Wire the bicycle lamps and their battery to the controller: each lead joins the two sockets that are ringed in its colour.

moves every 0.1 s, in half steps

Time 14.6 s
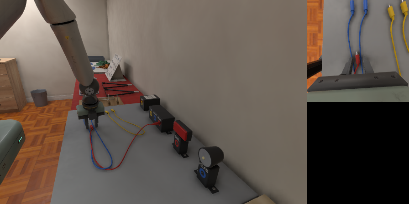C522 R427602420486596524586500550030e418464371

R500500500500500500470
hold
hold
hold
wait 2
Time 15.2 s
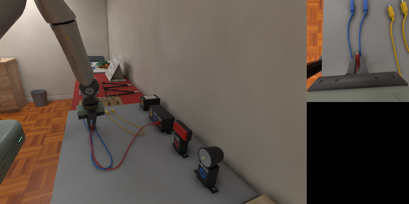C522 R427602420486596524586500550011e418464371

R501476498
R504452495500502500500
R519442487500512500500
R537444479500524500500
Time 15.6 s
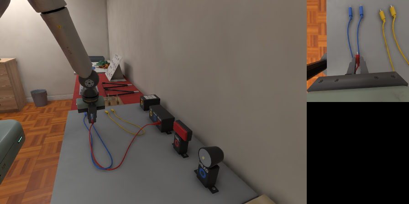C522 R430592418488596525589500545011e412458367

R556454469500536500500
R568466461500544500500
R578478456500548500500
R580484453500552500500
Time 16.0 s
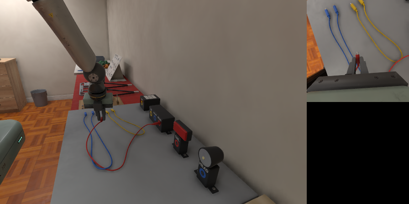C522 R445585410497596528599500512011e408454361

R583492450500554500500
R587496448500556500500e508504497
R590498445500556500500e511506502
R590500445500556500500
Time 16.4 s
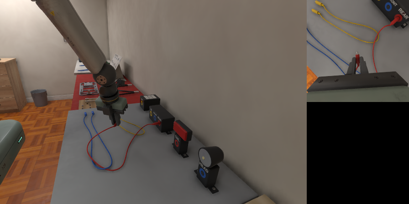C522 R465584398508596527595501469011e411454359

R590500445500558497500
R588502447500556497500
R584504451500552500500
R583504453500550500500
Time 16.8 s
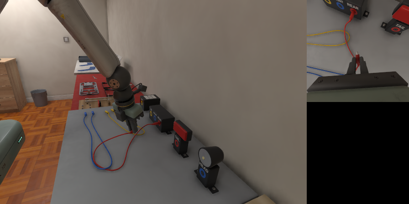C522 R484584386518596521574501433011e416458361

R579506457498548499500
R577510463498544499500
R576514470500538500500
R573518473501534498500
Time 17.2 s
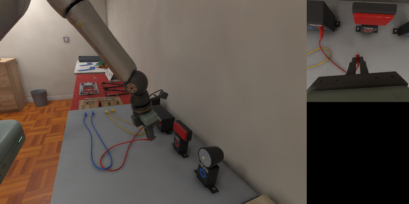C522 R501587378524596514549501413011e423465366

R567522484500526497500
R561526494498518499500
R547526504500510500500
R533522508500504500500
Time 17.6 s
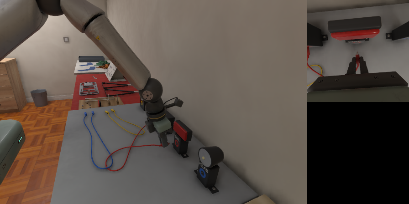C522 R513592378526596511538500407011e431474371

R517512504
hold
hold
hold
hold
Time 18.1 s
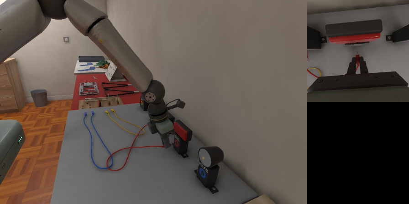C522 R515593378526596510537500407011e433476371

R510498504
R518498507e505514512
R519500509
R516502506
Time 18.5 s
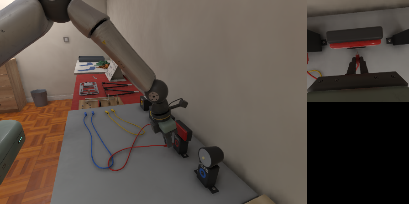C522 R518593379526596511538500407011e434478373

R517500504
R515500505
R513498506
R518498507
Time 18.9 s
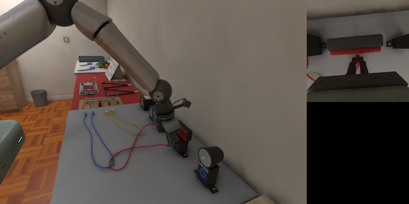C522 R520593380525596510538500407011e435480374

R522498508
R523498510
hold
R516498506
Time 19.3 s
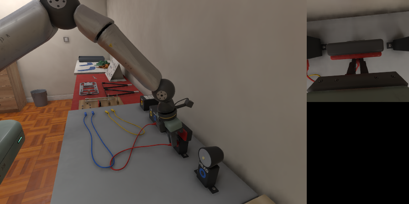C522 R522593381524597510538500407011e436482375

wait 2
R510498504
R504498501
R502500501
R500500500
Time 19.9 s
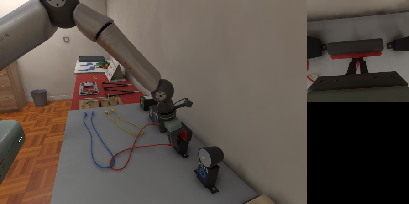C522 R522593381526596510538500407011e435481374

R498500499
hold
hold
R498500499500502500519
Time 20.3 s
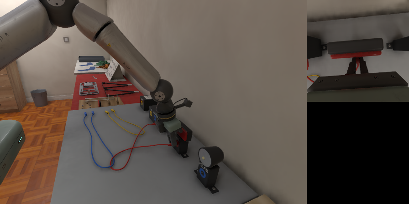C522 R522593381526596511538500407011e435481374

hold
hold
hold
R494488500500498500500
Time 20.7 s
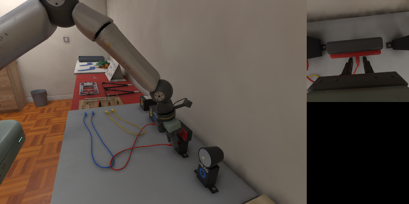C522 R521593381526596510537500407030e435481374

R483466501500496500500
R465454512500488500500
R450460533500476500500
R440472554499464502500
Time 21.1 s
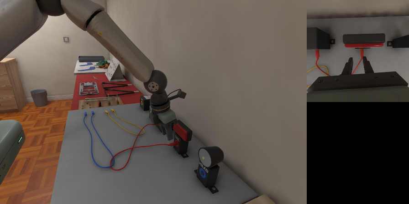C522 R514585384525596513546500411030e429473372

R437480567499458502500
R436488574502454501500
R435494578502452501500e475482505
R433498580500450500500
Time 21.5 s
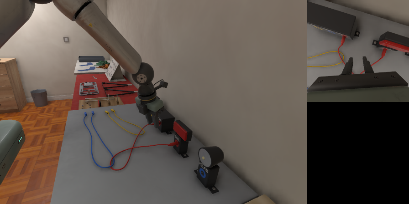C522 R500582400519596521573500432030e422467372

R431500586500448500500
R432502584500448500500
R431502586499448502500
R430502587499448502500
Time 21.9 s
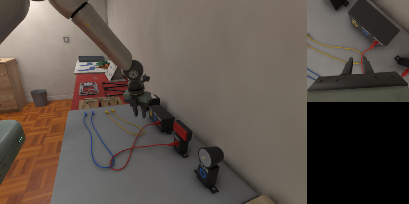C522 R485582419509596526594500466030e419465374

R431502586500448500500
R432502584502448501500
R430502585502448501500
R431504583500448500500e491514535
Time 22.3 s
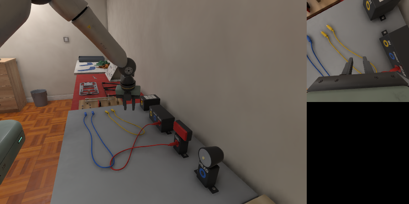C522 R469583438498596528600500506030e417467379

R432504581500448500500
R436508580500450500500
R437512575500452500500
R440514572500456500500
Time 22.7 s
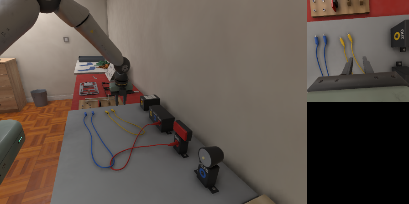C522 R455585456488596524590500544030e416472387

R444520568500458500500
R456528554502466501500
R471532533502478501500
R484526518500488500500
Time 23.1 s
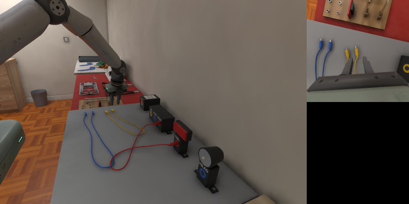C522 R445590467482596521576500566030e417479394

hold
hold
hold
hold
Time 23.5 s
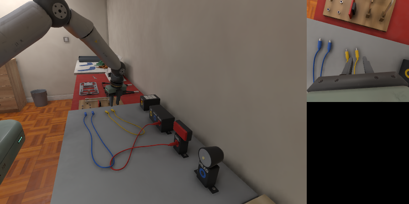C522 R444592468481596520574500567030e417480395

hold
R496516502500498500500
R492534503500496500500
R489540506500496500500
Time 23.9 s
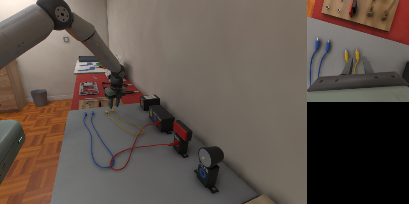C522 R443597469481596520573500568030e418482397

R490536505501496498500
R493530505e500516513
R496524505e500514513
R497512503e501508508
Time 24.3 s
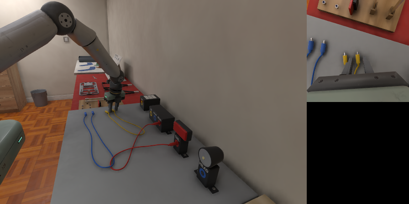C522 R441603470481596520572500569030e418486399

hold
R500500500
R500500500500500500470
R500500500
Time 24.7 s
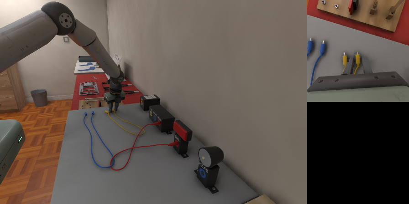C522 R441603470481596520572500569012e418486400

hold
hold
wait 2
R500476500
R504452498500506500500
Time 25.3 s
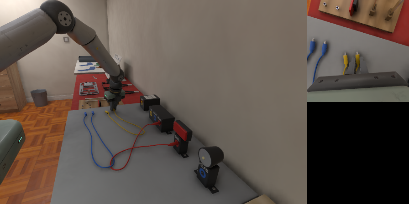C522 R442599470482596520572499569011e418485399

R513438491500522500500
R523440480499536502500
R531452474500550503500
R536468470500558500500
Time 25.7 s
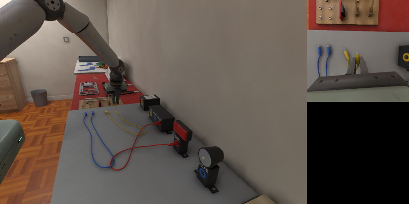C522 R447587465488596525590500543011e414475393

R537480469500560500500
R537486469500560500500
R540492466500560500500
R540496466500560500500e473488503
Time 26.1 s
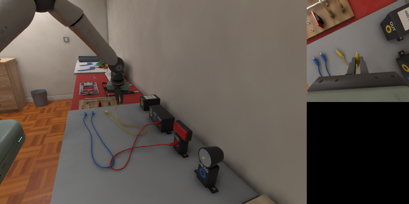C522 R456585458500596528600500498011e410470391

R539500467498560499500
R539500467498560499500
R540500466500560500500
R543502466500560500500
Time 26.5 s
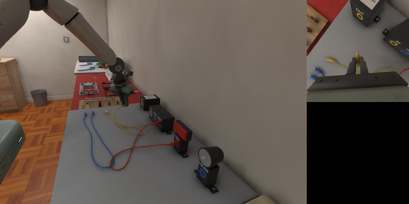C522 R465585450513596525588500453011e404469393

R544506467500560500500
R546508468500560500500
R550512469498560499500
R555518473498558499500
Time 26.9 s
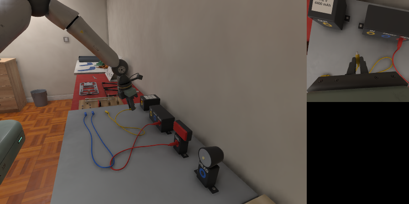C522 R476587444523596516558500418011e401472399

R560524483500548500500
R560530491500536500500
R548530502501520498500
R532524506501508498500e516534519
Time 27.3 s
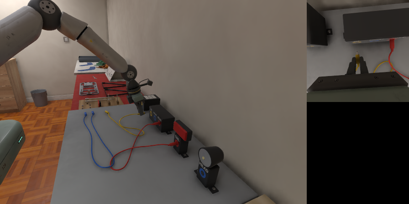C522 R487593442526596511538500407011e405482405

R517512504e508520512
R505504504e503506503
hold
hold
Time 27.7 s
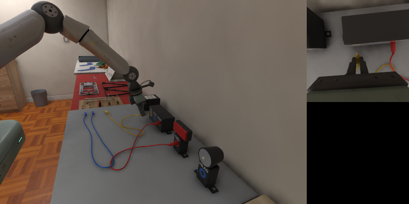C522 R489594443526596511537500407011e406485407

R509500502
R518500507499500502500
R519502509
R516500506
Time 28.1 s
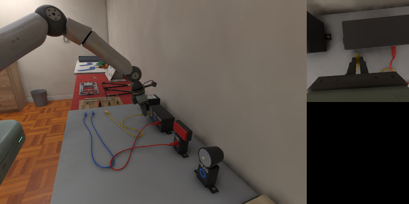C522 R492594444525596510537500407011e408487407

R516498506
R515500505
R515500505
R516498506
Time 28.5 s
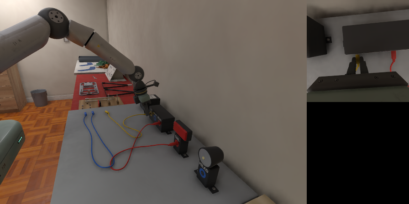C522 R494594445524596510537500407011e410489408

R519498509
R522498508
R519498509
R516498506
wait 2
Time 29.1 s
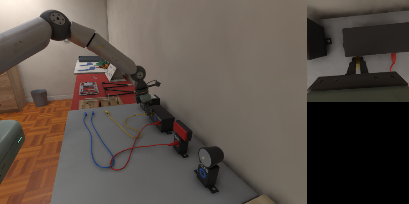C522 R495594446524597509537500407011e411491408

R510498504
R504498501
R502500501
R498498499
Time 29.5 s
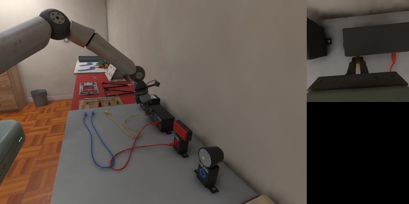C522 R495594446525596510537500407011e411490408

hold
R498498499
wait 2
R498498499500500500519
hold
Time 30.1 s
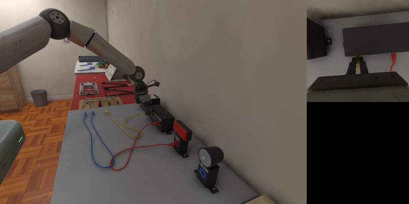C522 R495594446525596510537500407016e411490408

hold
hold
R493490499
R483470496500496500500
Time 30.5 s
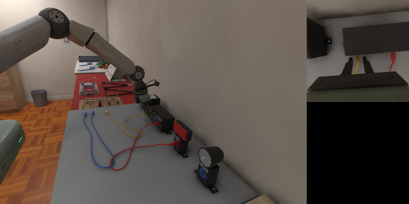C522 R495593445525596510537500407030e410489407

R466456500500482500500
R448458508500462500500
R437470514500448500500
R436480516499442502500
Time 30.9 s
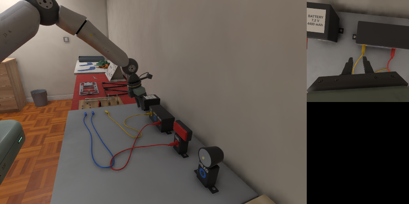C522 R484585447522596517560500420030e406477401

R438488520499440502500
R439494521500438500500e502472470
R439498521500438500500e504478474
R440500520500440500500e508484475
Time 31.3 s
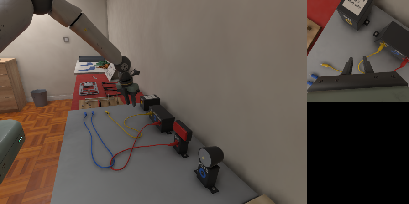C522 R470583451513596524590499456030e406471394

R442500518502440501500e511488478
R442502518500438503500e513492482
R442502521500438500500
R442504518500438500500
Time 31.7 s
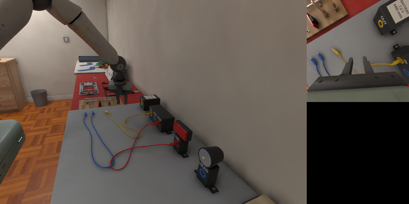C522 R457583456500596527600500502030e408469390

R440506517500438500500
R443510517500440500500
R443516517500442500500
R444522515499442502500
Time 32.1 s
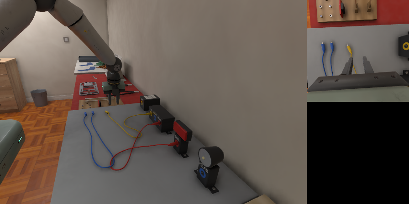C522 R444586459488596524588499547030e411470389

R454526513499452502500
R471530509502468501500
R486526504502484501500
R494514500
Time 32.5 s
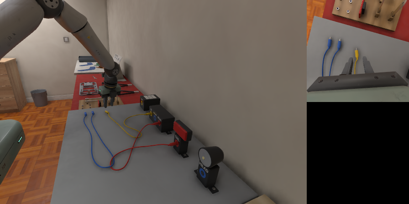C522 R437592461481596520573500568030e414474392

hold
hold
hold
R496516502500498500500
